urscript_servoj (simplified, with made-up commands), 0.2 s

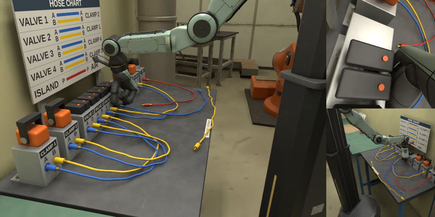R joints -56 33 51 -9 -90 113, 421 484 41, -27 36 -89, 47 -76 -45, 0, tips 16 43 127, 25 68 130, 8 54 76, -13 52 67. Torso joints 830. Base. Camera -587 653 462, 86 -32 -39, -35 -94 0
servoj([-0.9743, 0.5742, 0.8926, -0.1488, -1.5780, 1.9791])
rq_move(255)
set_thumb([0.016, 0.043, 0.127])
set_index([0.025, 0.068, 0.130])
set_middle([0.008, 0.054, 0.076])
set_ring([-0.013, 0.052, 0.067])
set_torso([0.830])
set_base([0.000, 0.000, 0.0000])

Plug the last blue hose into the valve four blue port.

servoj([-0.9741, 0.5583, 0.9237, -0.1493, -1.5963, 1.9724])
set_thumb([0.025, 0.063, 0.116])
set_index([0.029, 0.047, 0.117])
set_middle([0.008, 0.054, 0.075])
set_ring([-0.014, 0.052, 0.067])
set_base([0.000, 0.000, 0.0006])
